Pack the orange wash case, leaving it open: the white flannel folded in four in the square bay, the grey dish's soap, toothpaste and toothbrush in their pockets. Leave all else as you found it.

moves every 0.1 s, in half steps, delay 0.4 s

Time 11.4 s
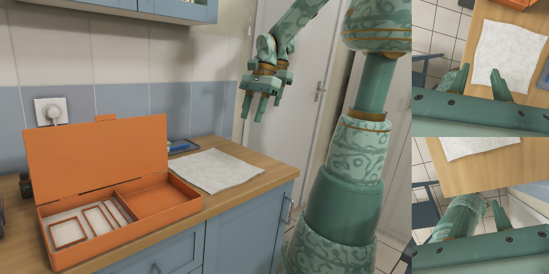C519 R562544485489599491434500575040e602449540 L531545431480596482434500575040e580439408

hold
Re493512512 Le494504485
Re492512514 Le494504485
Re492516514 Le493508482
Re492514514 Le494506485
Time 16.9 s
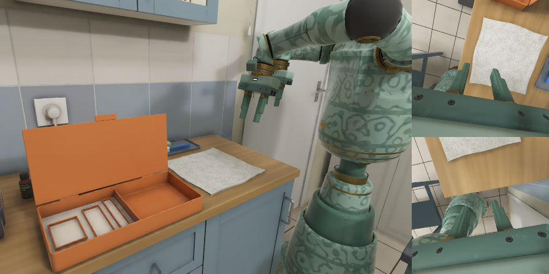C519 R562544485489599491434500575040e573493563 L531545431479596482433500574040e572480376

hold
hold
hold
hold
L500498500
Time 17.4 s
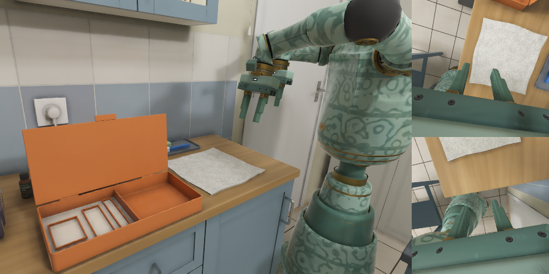C519 R562544485489599491434500575040e572494563 L531545431479596481433500574040e572481376

Re497500500 Le501504498
R503498500
Re496504499 Le500510497
Re494506501 Le500510497
Re493508500 Le500514497
R500496500e493504500 L500496500e500514497
Re493506500 Le500516497
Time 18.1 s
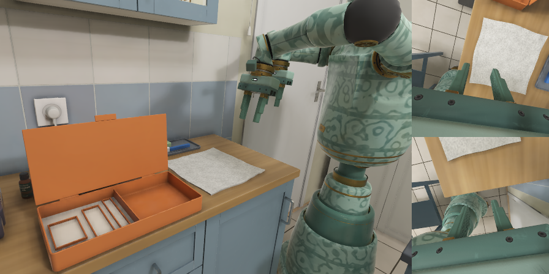C519 R562544485489599491434500575040e572494563 L531545431479596482433500575040e572481376

Re493506500 L502498501e498516499
Re493506500 Le498514499
Re493506500 Le498514499
Re493506500 Le498516499
Re493508500 L500498500e498518499
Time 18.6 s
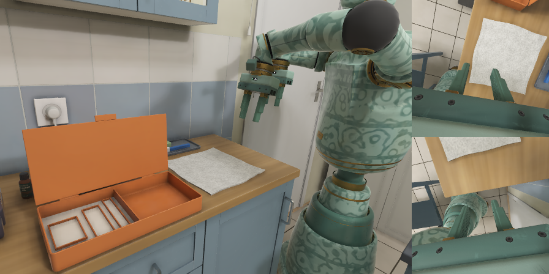C519 R562544485489599491434500575040e570495563 L531544431479596482433500574040e572485375

Re493508500 Le498518499
Re493508500 Le498518499
R500500500e493508500 L500500500e498520499
Re494510498 Le497522500
Re494510498 L499500502e497520500
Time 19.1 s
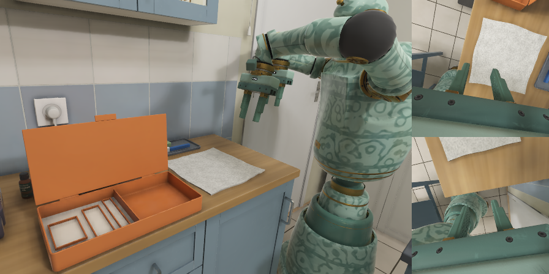C519 R562544485489599491434500575040e568497563 L531544431479596481433500575040e571489374

Re494510498 Le497520500
Re494510498 Le497520500
R500500500e496508499 L500500500e500514500
Re498506499 Le500508500
L502502501501500498500
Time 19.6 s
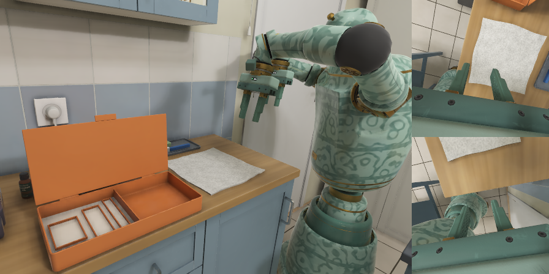C519 R562544485489599491434500575040e566500562 L531545431479596481433500575040e571495374

R503502500e498504499 Le498506499
L501502498500500500500
R500502500
hold
L502500501
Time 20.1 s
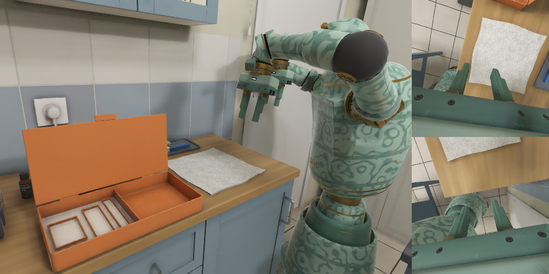C519 R562544485489599491434500575040e565501562 L531545432480596482433500575040e570498374

hold
R497502500 L499502502
R484510498500502500500 L484512508499502502500
R469522494500506500500 L465524514499504502500
R450538493500508500500 L443536522498506503500
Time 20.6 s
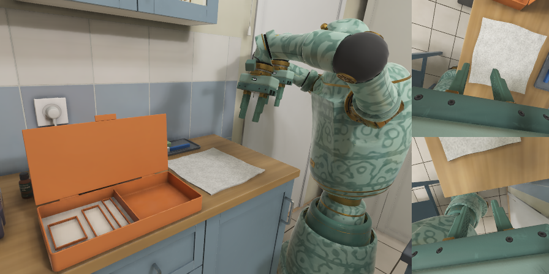C519 R562544485489599491434500575040e565502562 L531545431479596482433500575040e570498374

R434548491500508500500 L428546529496508505500
R428552493500508500500 L419552534496510505500
R425554496499510502500 L416554535498512506500
R426556499499510502500 L416554535498512506500
R425556504499510502500 L415554534497510508500
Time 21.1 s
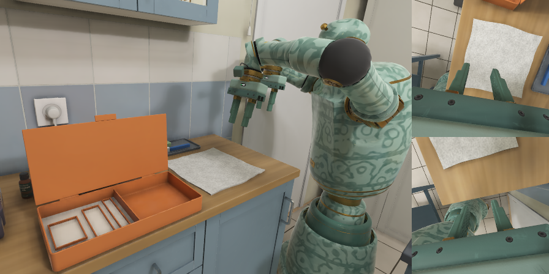C519 R554550484489599492437500577040e563506561 L522551435478596481436500577040e566501378

R424554508499510502500 L414554535497510508500e459554554
R426554512499510502500 L415554536497510508500
R425554516499510502500 L415554536497512508500
R426554519500510503500 L414554535498512509500
R427554518500510503500 L414554535498510509500
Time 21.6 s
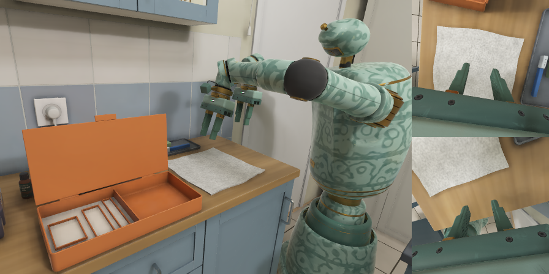C519 R534565484489599492444500583040e559520557 L499565445473594480443501582040e553511391

R431554516499508502500 L420552533497510508500
R445556514499506502500 L436552525498508506500
R464556508 L454552515498506506500
R480550503500502503500 L472548504
R493542500 L485540496
